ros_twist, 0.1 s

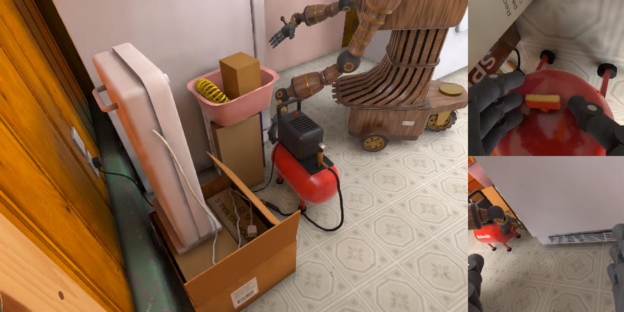R 535 -356 400, 33 91 -24, 83 -40 -39, 126, tips 0 -75 145, 23 74 147, 0 74 147, -23 74 147. L 467 348 156, -2 67 -74, -84 -41 -35, 47, tips 0 32 145, 23 -31 147, 0 -32 146, -23 -31 147. Camera 323 1490 1099, 25 -71 -66, -97 -23 -13

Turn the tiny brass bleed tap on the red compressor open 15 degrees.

right_twist: {linear: {x: 0.000, y: 0.000, z: 0.000}, angular: {x: 0.00, y: 0.00, z: 0.00}}
right_gripper: {position: 0.126}
right_thumb: {thumb_x: 0.000, thumb_y: 0.000, thumb_z: 0.000}
right_index: {index_x: 0.000, index_y: 0.000, index_z: 0.000}
right_middle: {middle_x: 0.000, middle_y: 0.000, middle_z: 0.000}
right_ring: {ring_x: 0.000, ring_y: 0.000, ring_z: 0.000}
left_twist: {linear: {x: 0.004, y: -0.034, z: 0.044}, angular: {x: -0.08, y: 0.02, z: 0.03}}
left_gripper: {position: 0.079}
left_thumb: {thumb_x: 0.000, thumb_y: 0.037, thumb_z: 0.001}
left_index: {index_x: 0.000, index_y: -0.032, index_z: 0.001}
left_middle: {middle_x: 0.000, middle_y: -0.034, middle_z: -0.001}
left_ring: {ring_x: 0.000, ring_y: -0.036, ring_z: 0.003}
